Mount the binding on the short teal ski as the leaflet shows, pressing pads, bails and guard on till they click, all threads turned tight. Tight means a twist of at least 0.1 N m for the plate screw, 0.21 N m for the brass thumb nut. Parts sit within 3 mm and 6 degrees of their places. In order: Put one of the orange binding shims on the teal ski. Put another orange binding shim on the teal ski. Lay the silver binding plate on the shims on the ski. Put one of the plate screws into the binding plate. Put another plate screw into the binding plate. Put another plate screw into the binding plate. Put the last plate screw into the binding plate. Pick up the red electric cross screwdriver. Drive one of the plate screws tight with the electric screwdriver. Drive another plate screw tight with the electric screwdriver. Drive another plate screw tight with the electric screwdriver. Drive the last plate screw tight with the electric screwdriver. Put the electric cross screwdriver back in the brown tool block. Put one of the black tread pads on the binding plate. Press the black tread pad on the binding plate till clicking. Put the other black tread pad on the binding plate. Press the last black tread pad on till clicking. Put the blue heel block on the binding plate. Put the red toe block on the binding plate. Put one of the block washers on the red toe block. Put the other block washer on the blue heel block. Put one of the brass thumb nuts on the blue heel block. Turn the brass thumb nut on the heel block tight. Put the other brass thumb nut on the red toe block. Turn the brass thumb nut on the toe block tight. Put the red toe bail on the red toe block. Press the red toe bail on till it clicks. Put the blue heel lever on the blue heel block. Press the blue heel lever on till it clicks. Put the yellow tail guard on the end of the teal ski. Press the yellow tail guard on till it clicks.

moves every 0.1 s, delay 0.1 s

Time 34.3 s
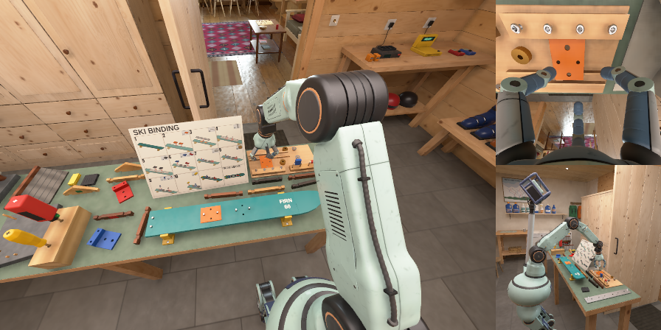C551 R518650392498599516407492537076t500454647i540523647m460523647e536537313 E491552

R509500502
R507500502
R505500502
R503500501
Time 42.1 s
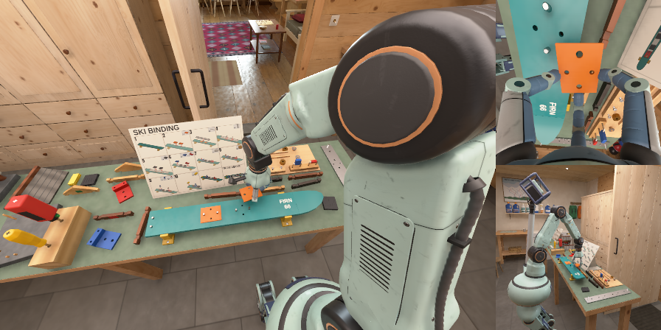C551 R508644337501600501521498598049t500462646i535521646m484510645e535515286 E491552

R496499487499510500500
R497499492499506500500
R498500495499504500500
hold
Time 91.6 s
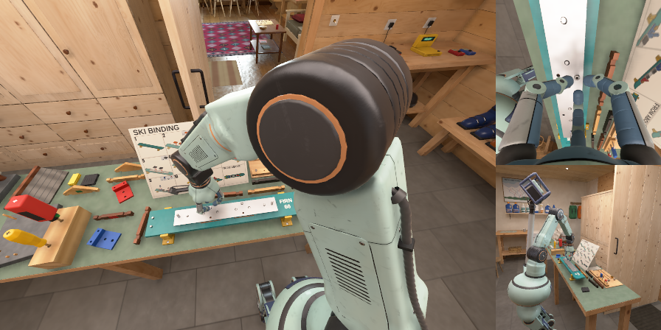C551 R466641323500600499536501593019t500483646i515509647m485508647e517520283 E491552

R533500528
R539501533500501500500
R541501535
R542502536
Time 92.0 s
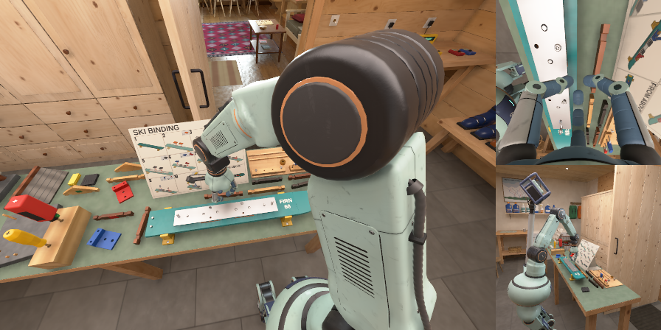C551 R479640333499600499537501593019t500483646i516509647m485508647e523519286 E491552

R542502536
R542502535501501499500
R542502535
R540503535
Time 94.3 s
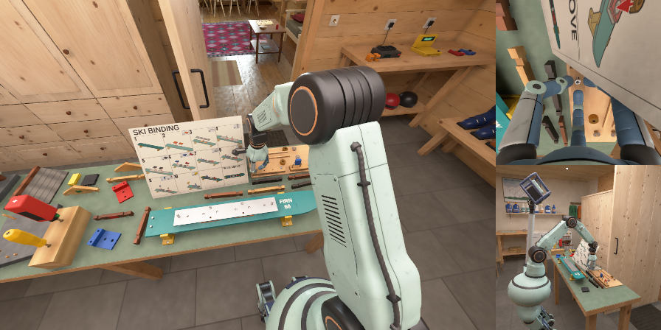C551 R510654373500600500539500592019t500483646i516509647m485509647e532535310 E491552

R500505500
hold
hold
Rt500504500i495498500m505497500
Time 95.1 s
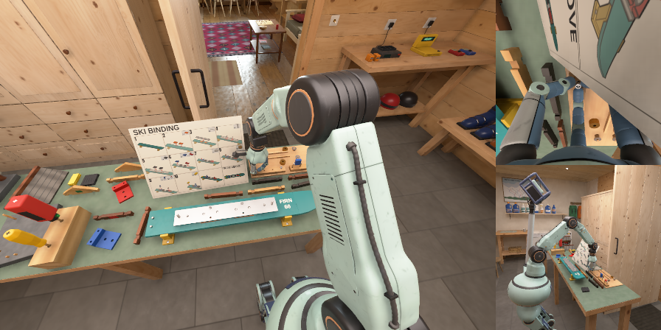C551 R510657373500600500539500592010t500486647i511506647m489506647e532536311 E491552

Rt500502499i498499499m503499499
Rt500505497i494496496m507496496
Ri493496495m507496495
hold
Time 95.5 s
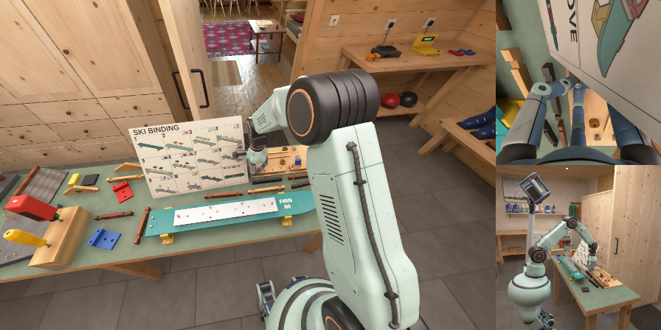C551 R510657373500600500539500592007t500488647i510506647m491505647e532536311 E491552

Rt500505497
Rm505497497
hold
hold
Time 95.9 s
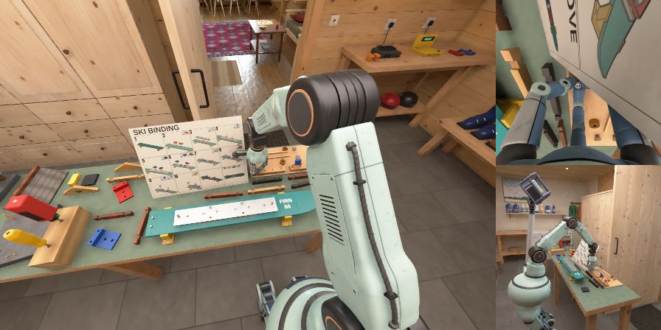C551 R510657373500600500539500592007t500488646i510506647m491505646e532536311 E491552

R500498500
R500495500
R500488500
R500482499i495495497
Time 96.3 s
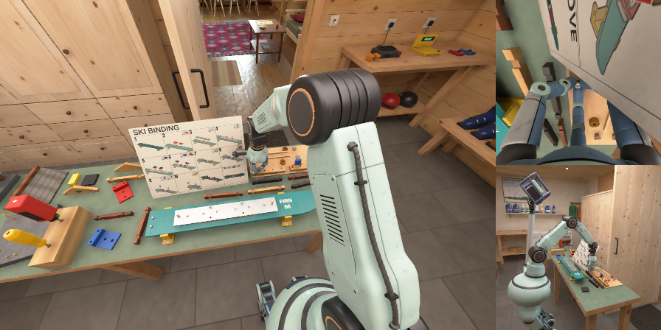C551 R510655373500600500539500592007t500488646i509506646m491505646e532536311 E491552

R501479493
R503480486
R505478475
R505475465
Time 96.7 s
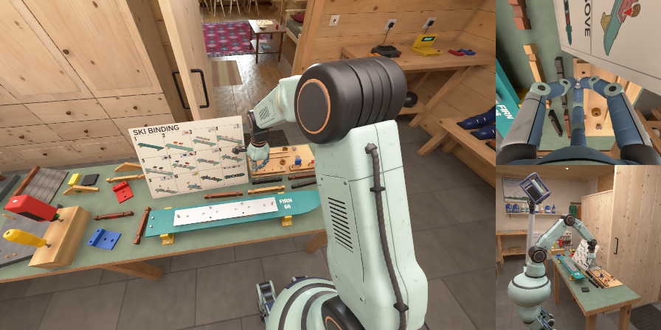C551 R511647369500600500539500592007t500488646i510506647m491505646e533530306 E491552

R502476457
R498480453499499500500
R492488452
R485495450
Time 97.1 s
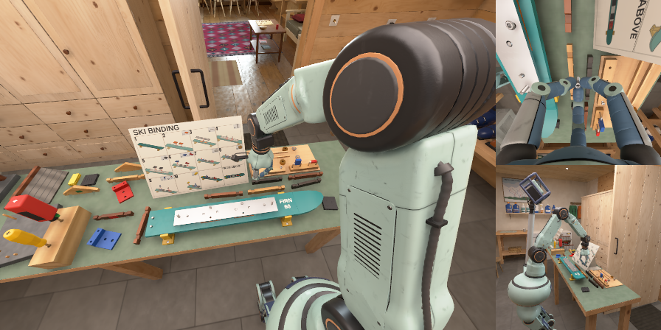C551 R511637350500600501538500592007t500488646i510506647m491505646e536518291 E491552

R481500450
R480501449
R481501451
R482501454
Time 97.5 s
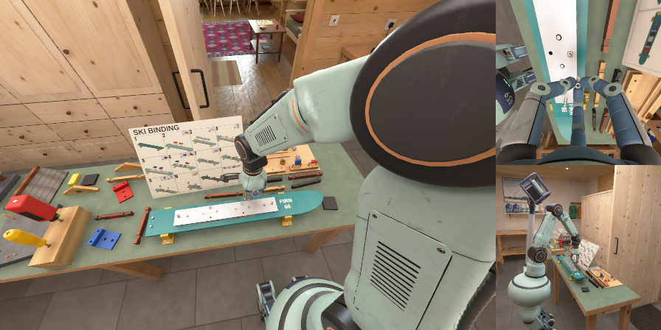C551 R503637328501600500538499593007t500488646i510506647m491505646e536512279 E491552

R486501464
R490501474499499500500
R493500484
R496500491
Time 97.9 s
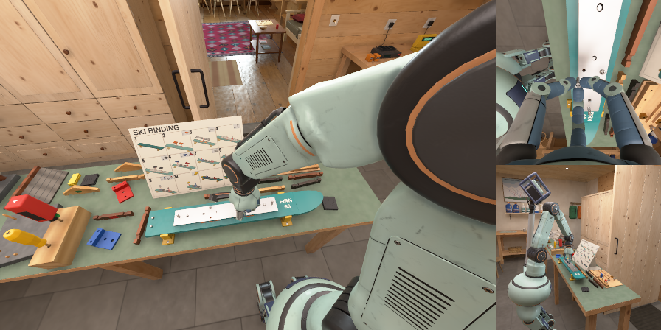C551 R497637314501600500537500593007t500488646i510506647m491505646e536509272 E491552

R498500496
hold
hold
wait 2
R500501502
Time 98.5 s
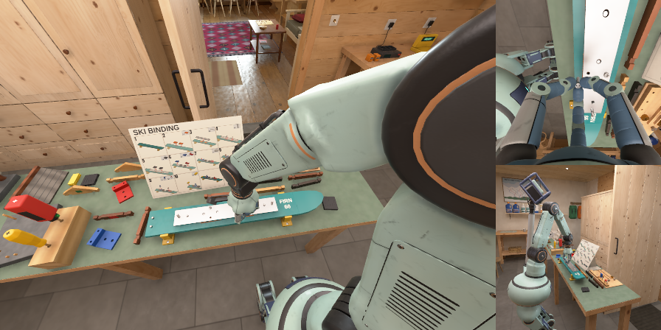C551 R496637312501600500537500593007t500488646i510506647m491505646e536509271 E491552

R499503504
R498507509
R498509513
R499507511
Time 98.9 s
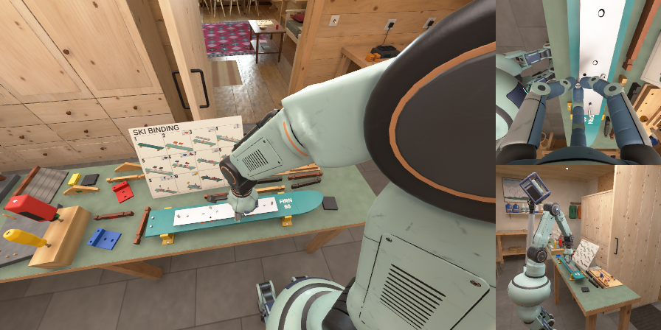C551 R496639315501600500537500593007t500488646i510506647m491505646e535510273 E491552

R499504505
Ri494495496m504497498
hold
hold
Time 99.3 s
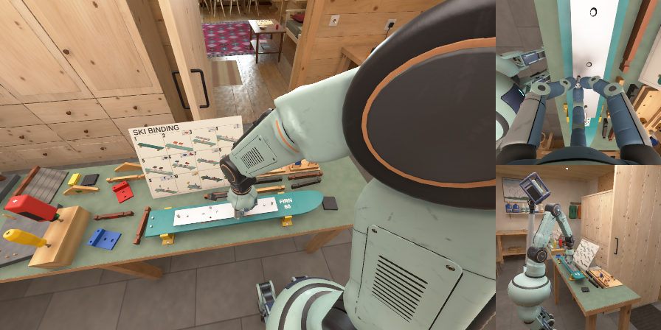C551 R496641317501600499537500593007t500488646i510505646m491505647e533511276 E491552

R500501500500500501500
hold
R500502501
R500502501
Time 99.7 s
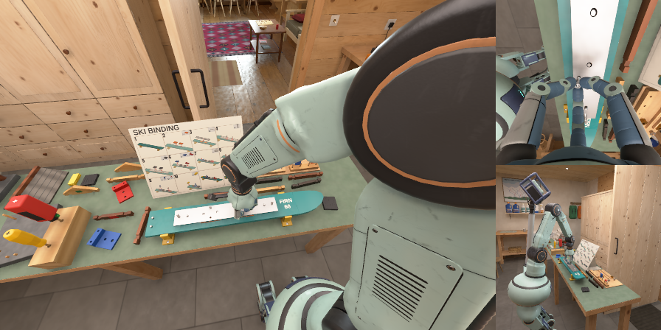C551 R496641317500600499537501593007t500488646i510505646m491505647e533511276 E491552

R500502500
hold
R500502500
R500504500
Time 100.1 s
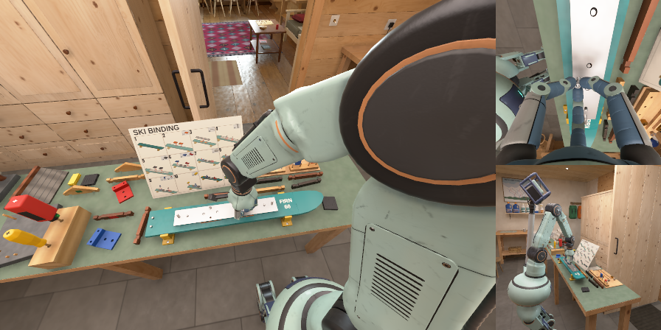C551 R496642317500600500537501593007t500488646i510505646m491505647e533512277 E491552

R500506500
R500506500
R500506500
R500505500
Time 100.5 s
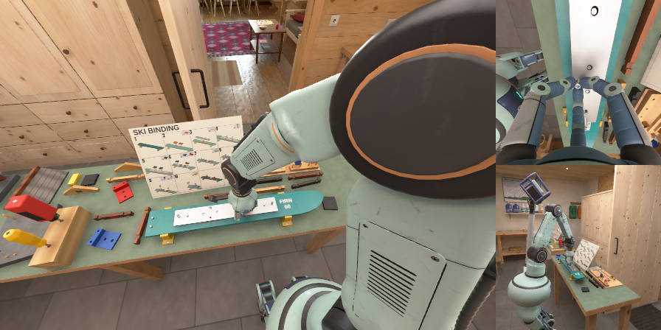C551 R496644317500600500537501593007t500487646i510505646m491505647e532513278 E491552

R500498500
Ri496499499m505498497
hold
hold
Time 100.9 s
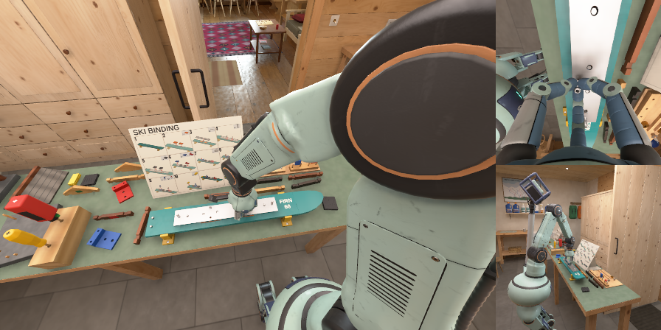C551 R496644317500600500537501593002t500490645i507504645m493504646e532512278 E491552

Ri496498498m504498498
hold
R500501500
R500502500
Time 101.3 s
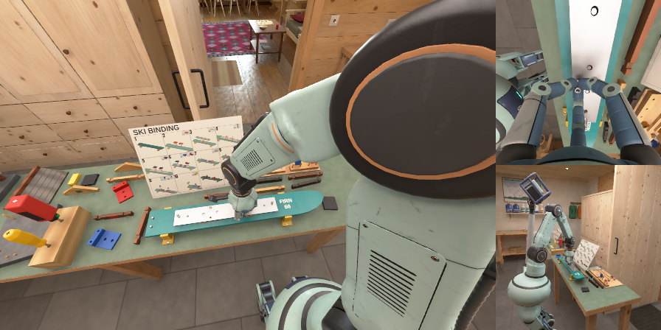C551 R496644317500600500537501593002t500490645i507504645m493504646e532513278 E491552

R500504500
R500504500
R500503500
hold
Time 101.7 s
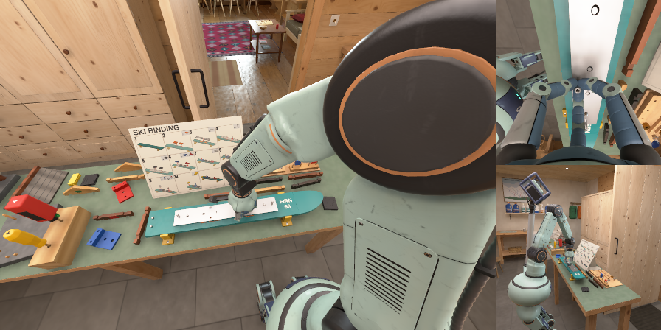C551 R496646317500600500537501593002t500490645i507504645m493504646e531513279 E491552

hold
hold
R501499500
hold
R502498500
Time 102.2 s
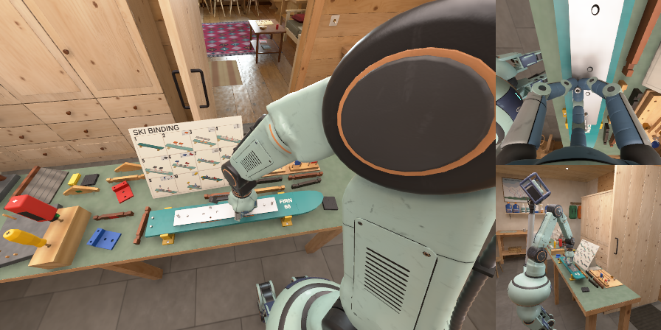C551 R496646317500600500537501593002t500490645i507504645m493504646e531513279 E491552

hold
R501499501
hold
Ri496497497m503497498
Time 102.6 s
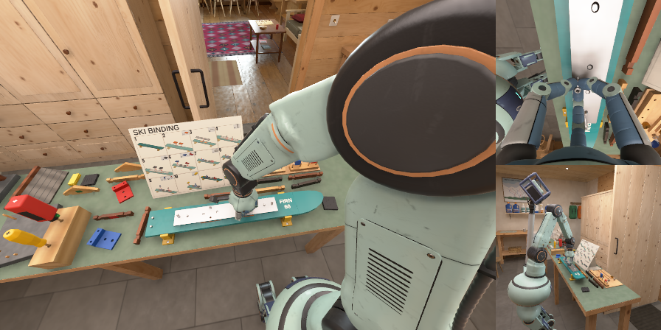C551 R496645317500600500537501593002t500490645i507504645m493504646e532513279 E491552

hold
hold
R500501499501500499500
R500502499
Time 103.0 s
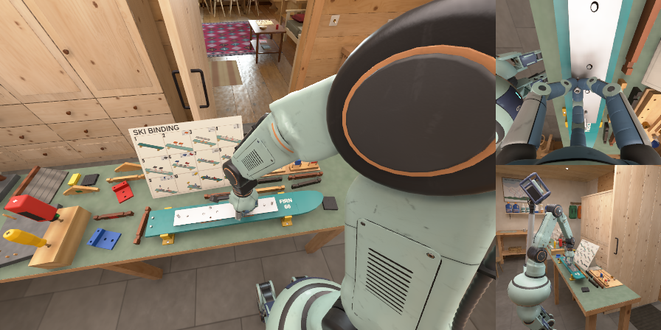C551 R496645318500600500537501593001t500490645i507503645m493503646e532513279 E491552

R500502500
hold
hold
hold
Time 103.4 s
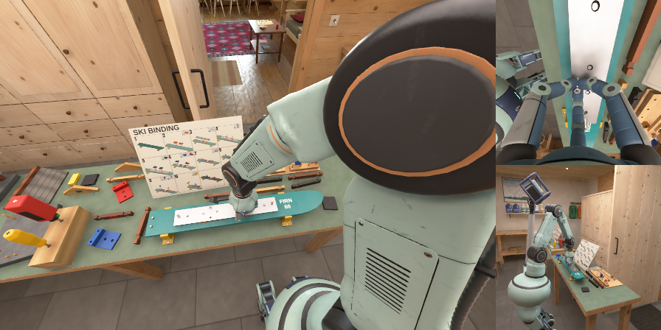C551 R496646317501600500537499593001t500490645i507503645m493503646e531513279 E491552

Rt500501499i498499499m502499499
Rt500501500i499500500m501500500
Rt500498500i502501500m498501500
Rt500496500i504502500m496502500
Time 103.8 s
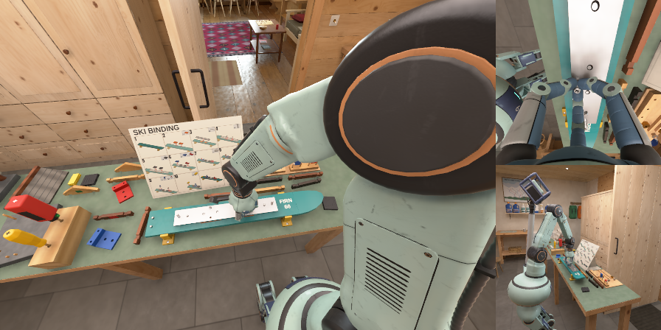C551 R496646317501600500537499593002t500489645i507503645m492503646e531513279 E491552

Rt500495500i504502500m496502500
Rt500497500i504502500m495503500
Rt500498500i504503501m496503500
Rt500499501
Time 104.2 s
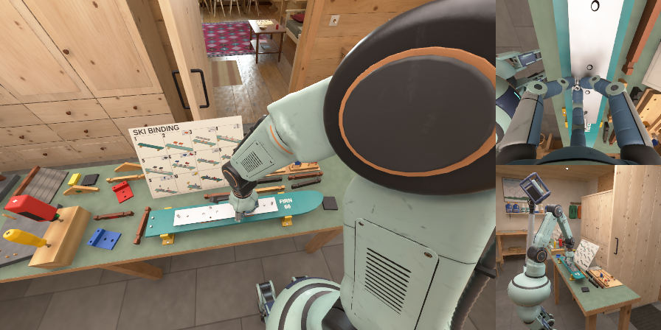C551 R496646317501600500537499593011t500485646i511505645m488506646e531513279 E491552

Rt500498501m498502501
Ri502502501
hold
Ri501501501
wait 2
R500498500
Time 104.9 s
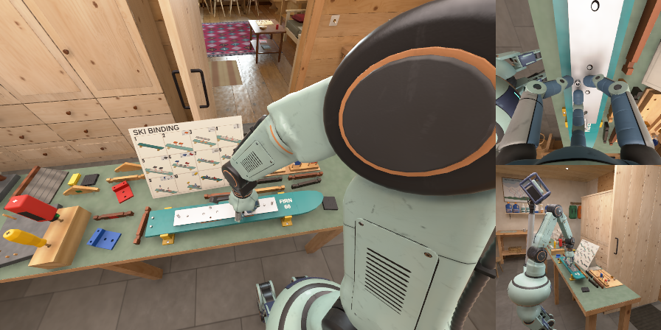C551 R496646317501600500537499593019t500483646i515509647m485508647e531513279 E491552

R500495500
R500490500
R501486501
R504486505500499500500
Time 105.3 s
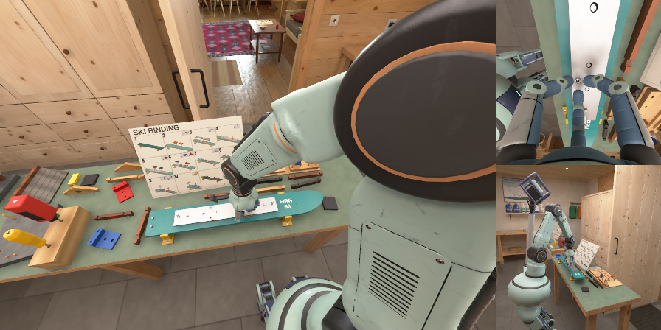C551 R496643317501600500537499593019t500483646i515509647m485508647e532512277 E491552

R509490512500497500500
R516497523500494500500
R524501533499492500500
R529504540499490500500
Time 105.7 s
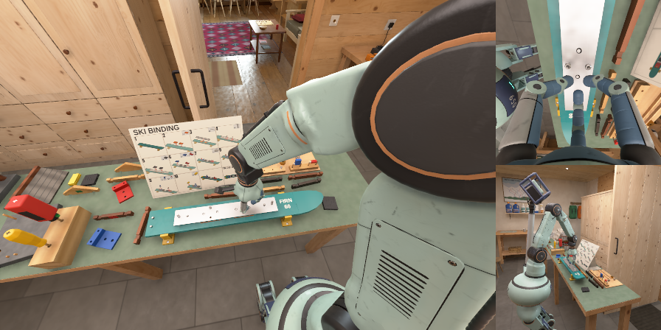C551 R502639325500600500531500595019t500483647i515509647m485508647e535511277 E491552

R531506543500489500500
R531507543501489499500
R531506543501489499500
R532506544501489500500
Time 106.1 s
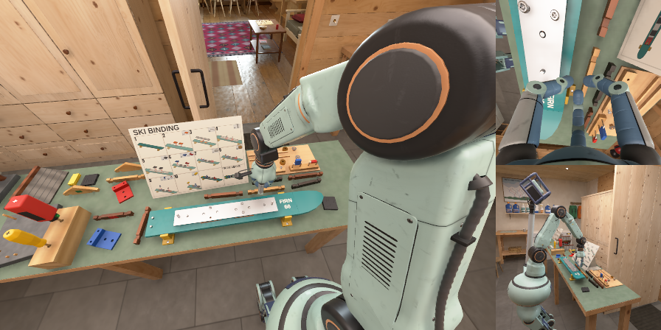C551 R515642343500600500516500599019t500483646i515509647m485508647e538515286 E491552

R532506544500489500500
R532507545500489500500
R531507544501489499500
R530506541501490499500
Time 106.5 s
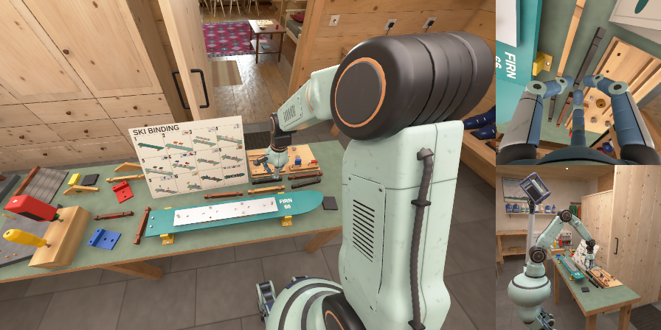C551 R529645362499600499499501600019t500483646i515509647m485508647e541522298 E491552

R526506536501491500500
R519507526501494500500
R511507516501496500500
R505505507
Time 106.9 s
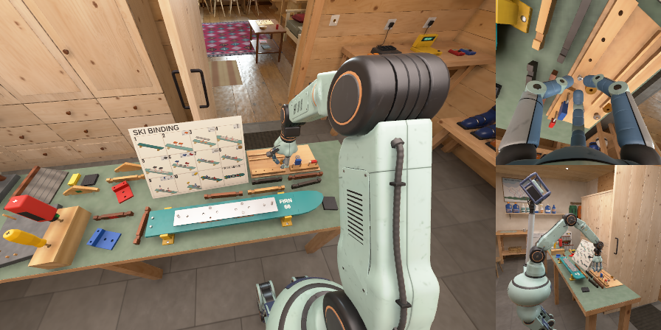C551 R539647376500600500488500599019t500483646i515509647m485508647e545530307 E491552

R502504502
R500503499500500499500
hold
hold
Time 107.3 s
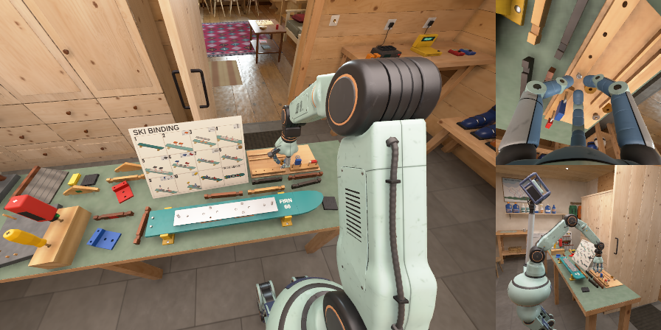C551 R540649377500600500487500599019t500483646i515509647m485508647e546531309 E491552

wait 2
R500501501
R500503501
R499509500
R499513500
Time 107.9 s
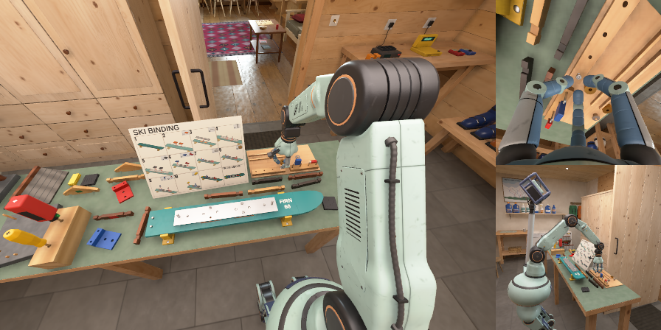C551 R540650377500600500487500599019t500483646i515509647m485508647e546532310 E491552

R500515500
R500513500
R500509500
R500505500
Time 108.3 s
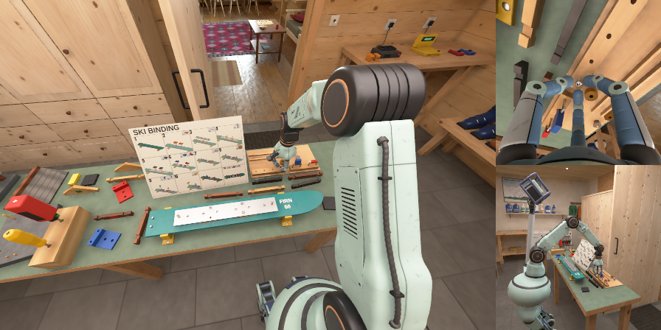C551 R540655377500600500487500599019t500483646i515509647m485508647e546535312 E491552

hold
R500500500
Rt500505500i496497500m505498500
hold
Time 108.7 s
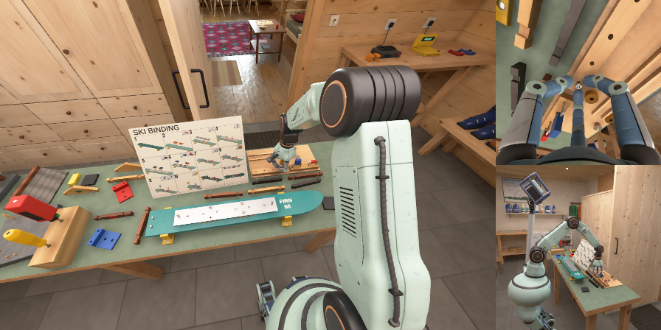C551 R540657377500600500487500599019t500483646i515509647m485508647e545535313 E491552

Rt500505500i495497500m505497500
Rt500505500i495497500m505497500
Rt500505500i495497500m505497500
Rt500502499i496498498m504498498
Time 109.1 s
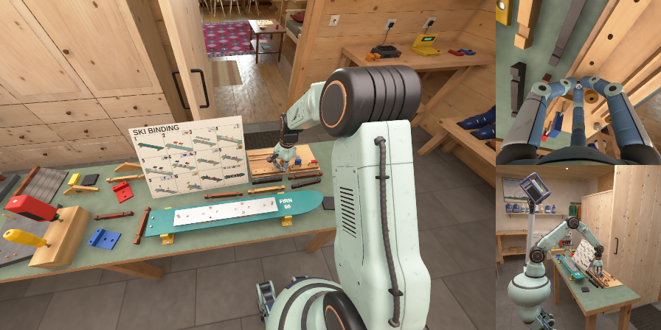C551 R540656377500600500487500599008t500488647i511506648m490506648e545535313 E491552

Rt500504497i493496495m507496495
hold
Ri494497496
hold
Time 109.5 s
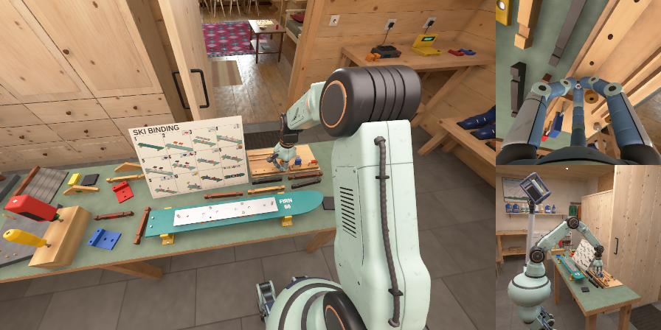C551 R540657377500600500487500599007t500488647i510505646m491505647e546535313 E491552

hold
R500498500
R500494500
R500484500
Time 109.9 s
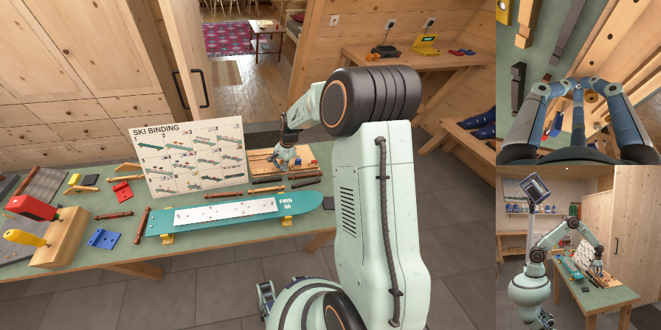C551 R540656377500600500487500599007t500488646i510505646m491505646e546535313 E491552

R499475499
R494470494500501500500
R487471488500503500500
R477479479500505500500
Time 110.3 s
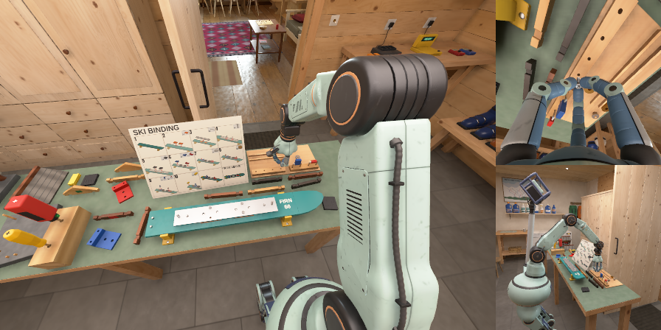C551 R538645375500600500488500599007t500488646i510505646m491505646e545530308 E491552

R468487470500506500500
R463493465500507500500
R461495463499508500500
R461496463499508501500
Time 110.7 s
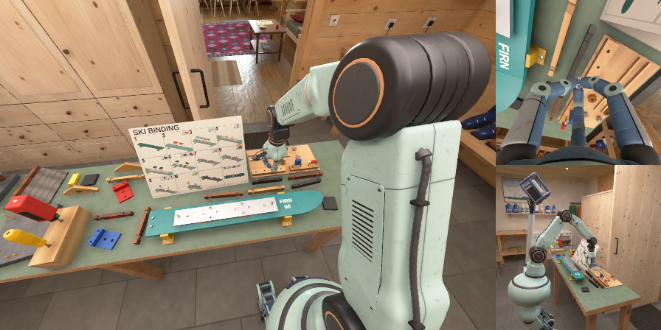C551 R524640362501600501498499600007t500488646i510505646m491505646e541522298 E491552

R462496463500508501500
R461496462500508500500
R461496463499508500500
R461496463499508501500
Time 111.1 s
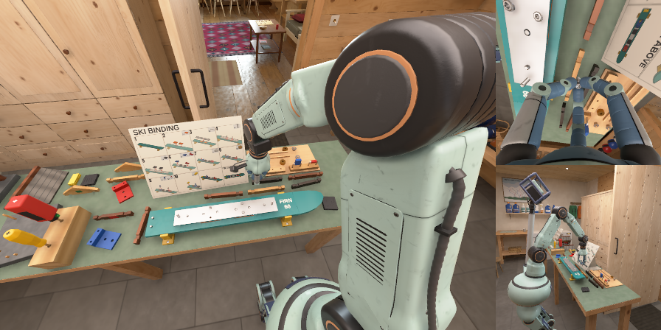C551 R507638346501600501510499600007t500488646i510505646m491505646e536517289 E491552

R461496464499508501500
R461497463500508501500
R460498463500508501500
R461499463499508500500
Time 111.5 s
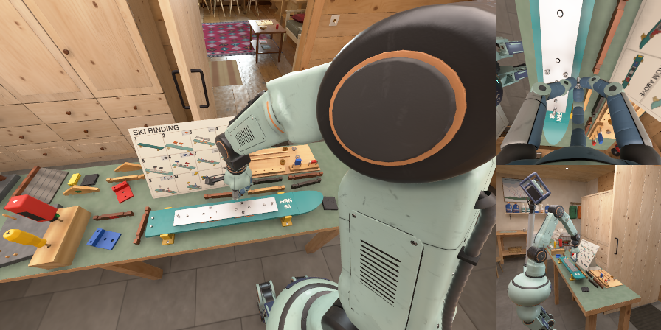C551 R490637330500600501522499598007t500488646i510505646m491505646e531514282 E491552

R462500464499508500500
R462500465499508501500
R465500467500507501500
R474501475500506501500
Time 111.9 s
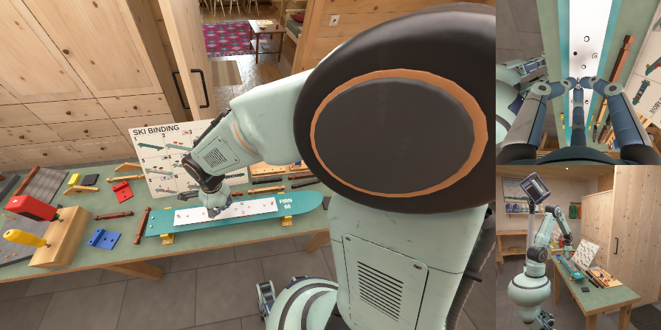C551 R473636314500600500533500594007t500488646i510505646m491505646e525514277 E491552

R483501485499504501500
R491501493
R497502498
hold
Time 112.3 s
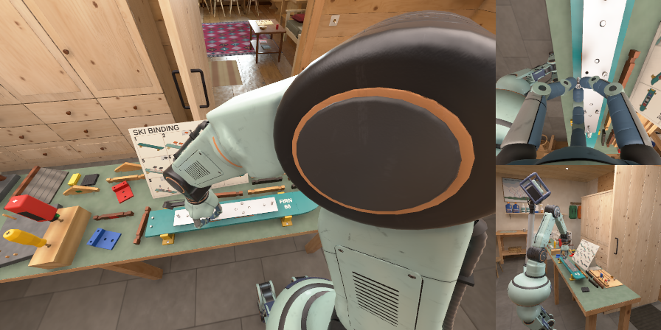C551 R467637308500600500537500593007t500488646i510505646m491505646e521515275 E491552

hold
hold
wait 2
R500501501
R499503504
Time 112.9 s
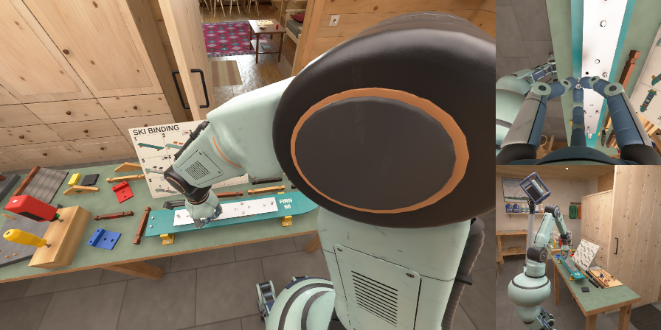C551 R467637308500600499537501593007t500488646i510505646m491505646e521515275 E491552

R498506508t500505497i495497497
R498508511
R499507509500500499500
R499504505
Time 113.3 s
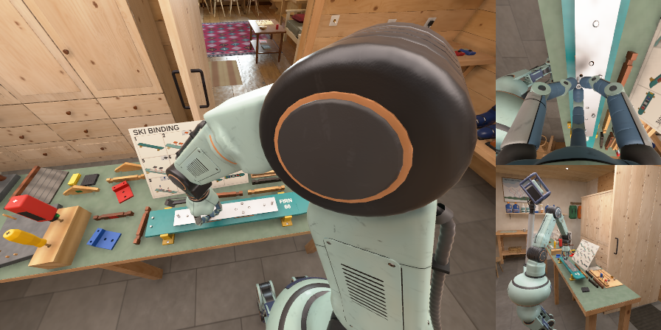C551 R466640312500600499537501593007t500489646i511506646m491505646e519516278 E491552

R500502501
hold
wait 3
R500501500
R500502500500500501500
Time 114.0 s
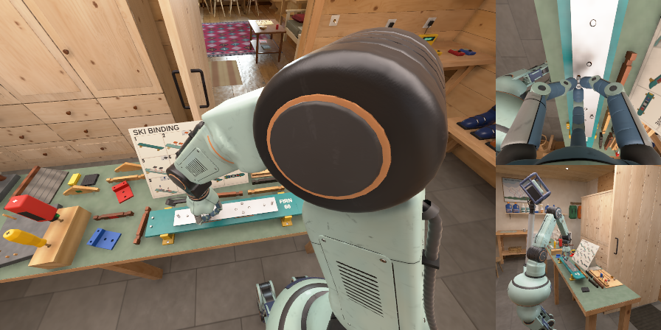C551 R466641312501600499537500593007t500489646i511506646m491505646e518517279 E491552

R500503500
hold
R500502500
R500503500
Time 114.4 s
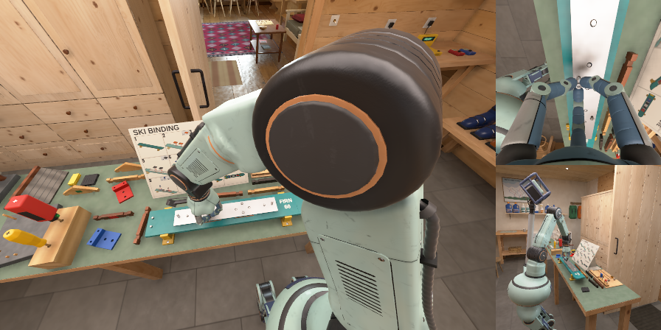C551 R466642312500600499537501593007t500489646i511506646m491505646e518518279 E491552

R500504500
R500505500
R500499500
Rt500501500i496498498m503498498
